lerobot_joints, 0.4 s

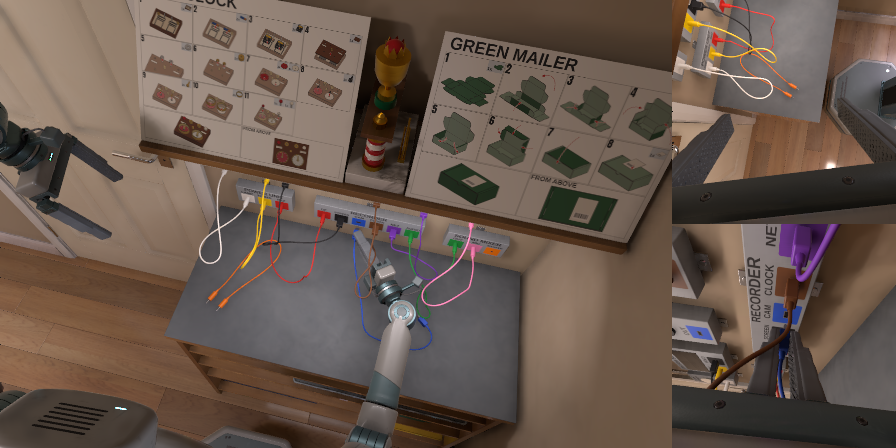R joints 16 14 2 81 95 -41 12, 761 -218 125, 80 60 0, 0 0 -100, 12. L joints 119 65 -90 114 121 -84 -19, 504 272 489, 13 -41 -90, -96 -29 0, 128. Torso joints 766. Base. Camera 81 -250 1285, 52 8 -85, 21 -98 4
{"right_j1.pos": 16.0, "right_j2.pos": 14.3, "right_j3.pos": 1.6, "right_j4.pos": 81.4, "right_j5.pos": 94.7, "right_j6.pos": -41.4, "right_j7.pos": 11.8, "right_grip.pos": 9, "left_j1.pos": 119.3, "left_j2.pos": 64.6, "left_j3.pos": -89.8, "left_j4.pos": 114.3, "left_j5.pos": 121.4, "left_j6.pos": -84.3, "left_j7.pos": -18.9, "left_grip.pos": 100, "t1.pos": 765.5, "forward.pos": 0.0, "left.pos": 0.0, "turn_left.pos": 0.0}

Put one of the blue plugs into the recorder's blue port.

{"right_j1.pos": 16.5, "right_j2.pos": 13.4, "right_j3.pos": 1.3, "right_j4.pos": 81.1, "right_j5.pos": 93.0, "right_j6.pos": -39.3, "right_j7.pos": 12.5, "right_grip.pos": 0, "left_j1.pos": 119.2, "left_j2.pos": 64.6, "left_j3.pos": -89.8, "left_j4.pos": 114.3, "left_j5.pos": 121.4, "left_j6.pos": -84.3, "left_j7.pos": -18.9, "left_grip.pos": 100, "t1.pos": 765.5, "forward.pos": 0.1, "left.pos": 0.0, "turn_left.pos": 0.0}
